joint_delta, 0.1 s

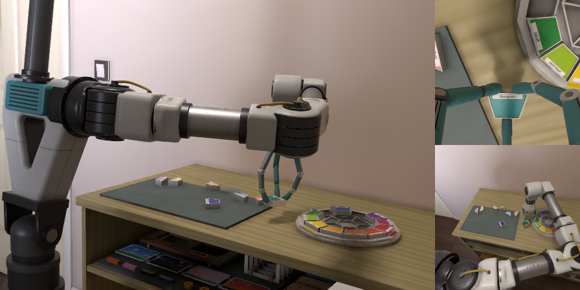R joints 91 69 -77 96 -91 98 -16, 525 -367 68, 0 0 -100, -74 -67 0, 35, tips 0 -16 200, 12 7 200, -37 20 200. Torso joints 258. Base. Camera -776 -1072 494, 80 56 -19, 58 -81 4

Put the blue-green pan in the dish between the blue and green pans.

R509473495420483501201485t500500500i498501500m507496499 B500500500
